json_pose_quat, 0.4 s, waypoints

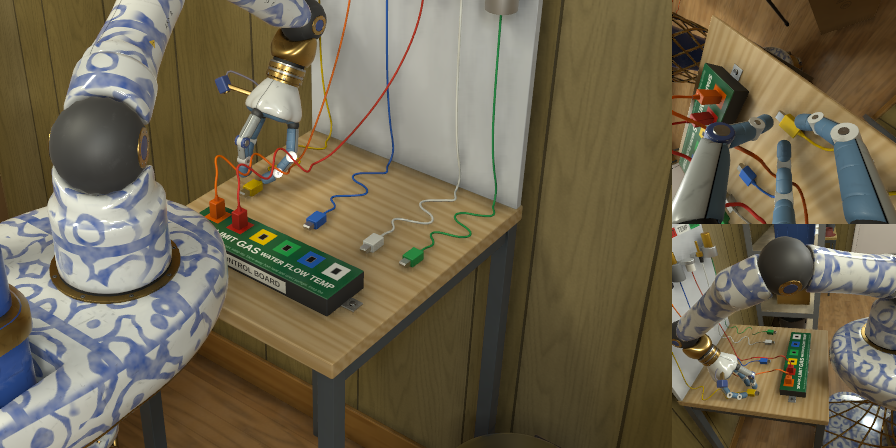R 479 155 779, -53 -1 -84, 84 2 -54, 30, tips 0 -23 147, 20 11 147, -20 12 147. Camera -647 -910 1717, 65 52 -56, 62 -78 0
{"arm": {"position": [0.479, 0.155, 0.779], "rotation": [0.195, -0.671, -0.687, 0.199], "gripper": 0.030, "thumb": [0.000, -0.023, 0.147], "index": [0.020, 0.011, 0.147], "middle": [-0.020, 0.012, 0.147]}}

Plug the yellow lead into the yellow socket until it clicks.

{"arm": {"position": [0.480, 0.154, 0.762], "rotation": [0.192, -0.672, -0.688, 0.197], "index": [0.021, 0.012, 0.147]}}
